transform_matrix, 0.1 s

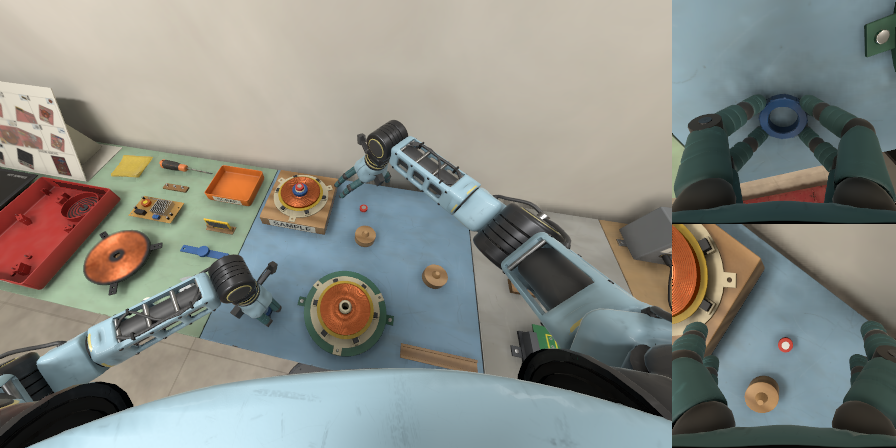R 626 -118 116, 32 12 -94, 34 -94 0, 112, tips 19 -77 125, 19 77 125, -19 76 125, -19 -76 125. L 296 177 16, 0 0 -100, -58 -82 0, 30, tips 19 22 131, 19 -24 132, -19 -24 132, -19 23 132. Base. Head -4 57. Camera 123 -4 672, 54 -4 -84, -6 -100 0
right matrix: 0.884 0.342 0.320 0.626 0.322 -0.940 0.115 -0.118 0.340 0.001 -0.940 0.116; gripper: 0.112; thumb: 0.019 -0.077 0.125; index: 0.019 0.077 0.125; middle: -0.019 0.076 0.125; ring: -0.019 -0.076 0.125
left matrix: 0.815 -0.579 0.000 0.296 -0.579 -0.815 0.000 0.177 0.000 0.000 -1.000 0.016; gripper: 0.030; thumb: 0.019 0.022 0.131; index: 0.019 -0.024 0.132; middle: -0.019 -0.024 0.132; ring: -0.019 0.023 0.132
base: 0.000 0.000 0.000
head: -0.064 0.995

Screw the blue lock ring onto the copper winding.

right index: 0.019 0.077 0.124; middle: -0.019 0.077 0.125; ring: -0.019 -0.077 0.125
left matrix: 0.815 -0.579 -0.001 0.297 -0.579 -0.815 0.000 0.177 -0.001 0.000 -1.000 0.016; gripper: 0.012; thumb: 0.019 0.007 0.125; index: 0.019 0.001 0.122; middle: -0.019 0.001 0.122; ring: -0.019 -0.001 0.122
head: -0.061 0.996
